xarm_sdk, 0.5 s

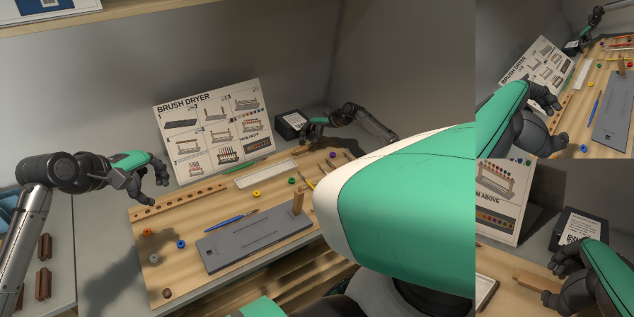R 685 -366 53, 2 41 -91, 100 -1 1, 31, tips 15 23 124, 24 70 125, 6 69 125, -10 40 66, -21 39 60. L 440 244 329, 0 -23 -97, -70 70 -16, 34, tips 15 -22 124, 23 -72 125, 6 -71 125, -10 -40 66, -21 -39 60. Base. Camera -1 247 763, 68 -30 -66, -44 -89 -5
right.set_servo_cartesian([685.0, -365.6, 53.1, 179.3, -24.2, 89.5])
right.set_gripper_position(278)
right.move_thumb(15.2, 23.3, 124.0)
right.move_index(23.8, 70.1, 125.1)
right.move_middle(6.2, 69.4, 125.2)
right.move_ring(-10.1, 40.3, 66.0)
right.move_little(-21.5, 38.8, 59.7)
left.set_servo_cartesian([440.1, 244.1, 329.1, -170.6, -9.4, -136.4])
left.set_gripper_position(300)
left.move_thumb(15.3, -22.5, 124.2)
left.move_index(23.4, -71.6, 125.3)
left.move_middle(6.1, -71.2, 124.8)
left.move_ring(-9.8, -40.2, 66.1)
left.move_little(-21.5, -38.8, 59.7)
base.move(0.0, 0.0, 0.0)

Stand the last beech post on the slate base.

right.set_servo_cartesian([686.3, -364.6, 25.7, 180.1, -24.4, 89.3])
right.set_gripper_position(289)
right.move_thumb(15.2, 23.9, 124.3)
right.move_index(23.8, 69.7, 125.6)
right.move_middle(6.1, 71.1, 125.3)
right.move_ring(-10.1, 40.5, 66.0)
right.move_little(-21.2, 38.8, 59.6)
left.set_servo_cartesian([441.9, 243.4, 328.4, -170.7, -9.5, -136.4])
left.set_gripper_position(302)
left.move_thumb(15.4, -21.6, 124.2)
left.move_ring(-9.9, -40.8, 65.4)
left.move_little(-21.3, -38.7, 59.7)
base.move(0.3, 0.0, 0.0)
